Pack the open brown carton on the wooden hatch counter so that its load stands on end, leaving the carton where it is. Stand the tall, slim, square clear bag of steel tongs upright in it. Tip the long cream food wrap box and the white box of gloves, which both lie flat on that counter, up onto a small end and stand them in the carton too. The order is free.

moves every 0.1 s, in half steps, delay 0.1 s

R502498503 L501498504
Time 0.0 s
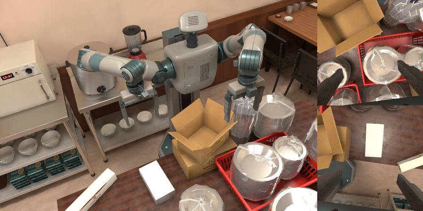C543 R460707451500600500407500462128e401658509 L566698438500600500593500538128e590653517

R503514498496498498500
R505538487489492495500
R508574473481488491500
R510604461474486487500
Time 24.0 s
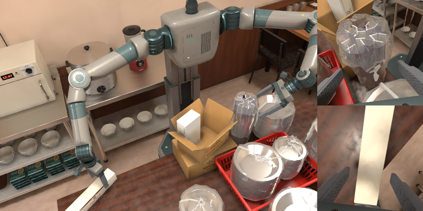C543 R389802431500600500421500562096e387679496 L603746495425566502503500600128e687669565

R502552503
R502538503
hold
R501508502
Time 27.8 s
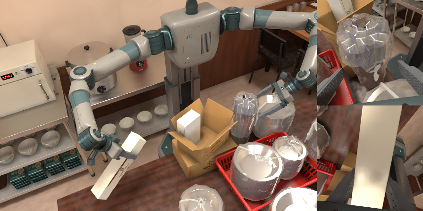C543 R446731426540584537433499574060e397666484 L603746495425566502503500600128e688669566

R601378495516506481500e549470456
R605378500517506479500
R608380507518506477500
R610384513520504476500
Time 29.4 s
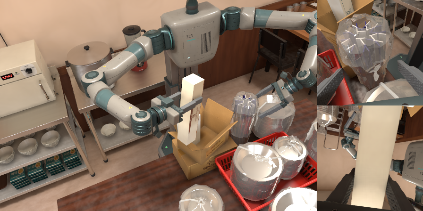C543 R523670449575511566434500575060e415665468 L604746495424565502503500600128e688669566

R535488536511498488500
hold
hold
hold
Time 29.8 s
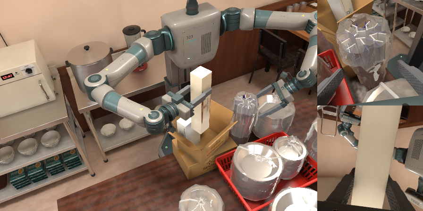C543 R529669455574501567433500574060e416667467 L604746495424566502503500600128e688670566

hold
R501498504
R501512504
R501536504
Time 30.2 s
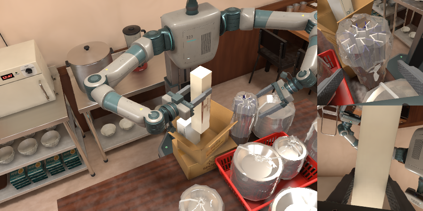C543 R529669455574501567433500574060e416667467 L604746495424566502503500600128e688670566

R501568504498500501500
R500600503e510534493
R500622503500500503500 Le498496490
R500634503e515550494
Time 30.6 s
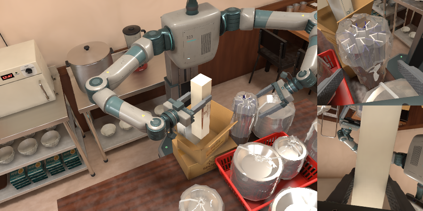C543 R529684455574501567433500574060e416672467 L604746495424566502503500600128e688670566

R500634503e520558491
R497634502e521562492
R496622501e525554490
R496608501
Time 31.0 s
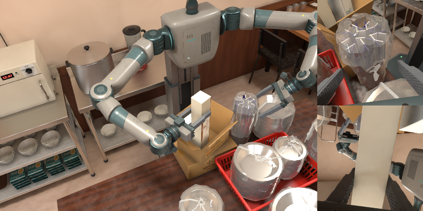C543 R529704455574502567433500574060e418679466 L603746495424566502503500600128e688669566

R497594502
R500578503
R500560503
R500544503
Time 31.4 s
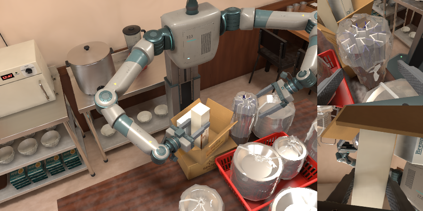C543 R529720454574502567433500574060e422688465 L604746495425566502503500600128e688669566

R500528503
R501514504
hold
hold
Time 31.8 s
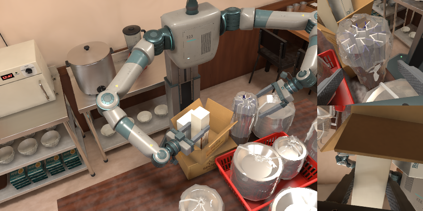C543 R528724454574502567433500574060e422690465 L603746495425566502503500600128e688669566

hold
hold
R501498502
hold
hold
R500498503
R500496503
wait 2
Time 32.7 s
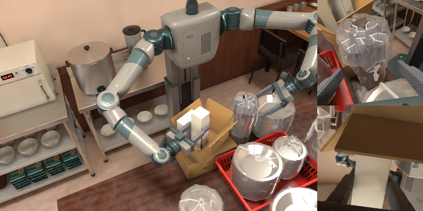C543 R529724454574502567433499574060e423690465 L604746495424566502503500600128e688669566

hold
R500498503500500500528
hold
hold
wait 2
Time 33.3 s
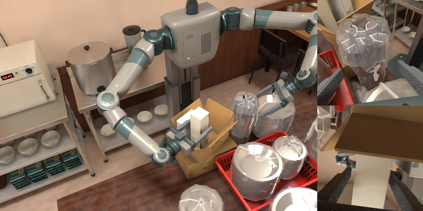C543 R529723454574502567433499574088e423690465 L604746495424566502503500600128e688669566

hold
hold
hold
hold
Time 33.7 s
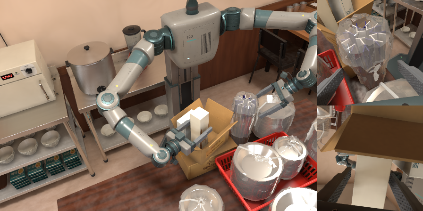C543 R529724454574502567433499574088e423690465 L604746495424566502503500600128e688669566

R498500504
hold
hold
R500498503
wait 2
R480494485 L483514500
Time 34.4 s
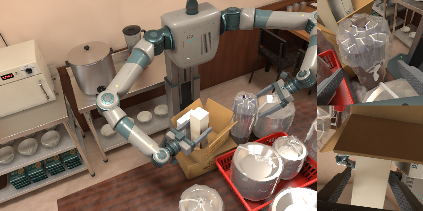C543 R528724454574502567433499574088e422690465 L604746495424566502503500600128e688669566

R459488466 L463532499
R430478439 L443550499
R412466423e507484493 L433558498
R401456411 L432556501
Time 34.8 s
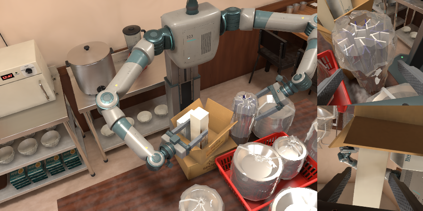C543 R519721446574502567433499574088e422689465 L596753495424566502503500600128e686673561

R400450409 L441550503
R404446416499500498500 L453538503
R413446424 L468526503500500500500
R431454441 L481516504
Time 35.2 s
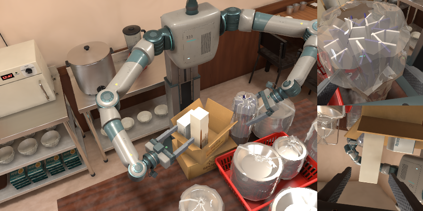C543 R503713431574502567433500574088e424686463 L587760495424566502503500600128e683677555

R450464457500500500500
R471478476
hold
hold
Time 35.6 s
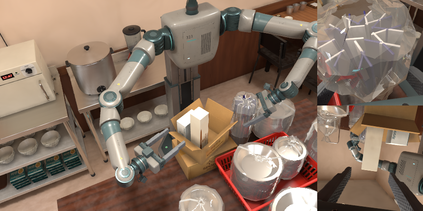C543 R496709425575502567433500575088e428686461 L586761495425566503503500600128e683678554

hold
R501496504
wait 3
R503496505 L502498503
hold
hold
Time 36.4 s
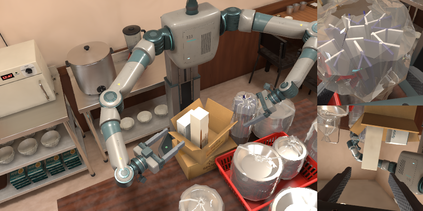C543 R496709425574502567433500574088e428686461 L587761495425566503503500600128e683678554

hold
hold
L501498502499500498460
L501498502499500498460
L500498503500500500460
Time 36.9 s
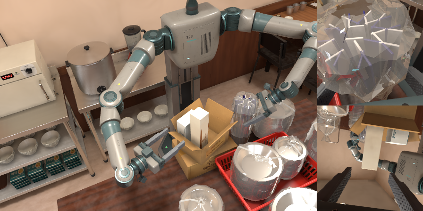C543 R496709425574502567433500574088e428686461 L587761495425566502503500600114e683678554

L501498504500500500490
L501498504500500500490
L501498504500500500490
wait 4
L500476503e498482494
L500452503
L500412503
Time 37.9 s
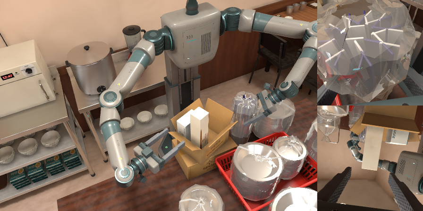C543 R496709425574502567433500574088e428686461 L587761495425566503503499600114e683677554

L498378501
L502352506497498500500
L501342509497496500500e507412531
Re516498491 L498340511498494497500
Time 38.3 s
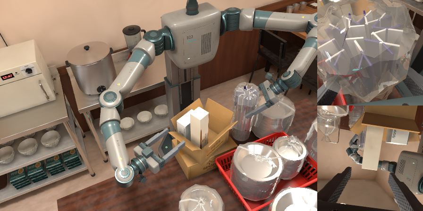C543 R496709425574502567433500574088e428686461 L587743495426567502502499600114e684667557

L494342512498492497500
L490346510499490496500
L485346510499488496500
L480346507498486494500
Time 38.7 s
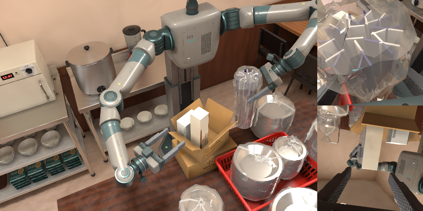C543 R496709425574502567433500574088e428685461 L586718496429570499498499600114e684650562

L475346503498486494500e478406521
L466350497498486494500e471406511
L457352491497486495500e462406502
L446360482498488497500e454410486
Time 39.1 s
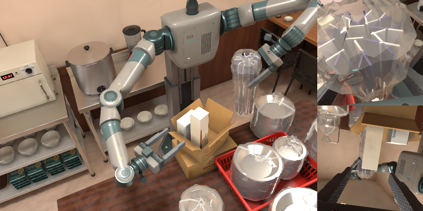C543 R496709425574502567433500574088e428685461 L580692496433574493488499599114e680630566

L432368472497490500500e444416469
L414386458497498502500e444446437
L402406447496504505500e442474411
L391432435497514510500e443514381
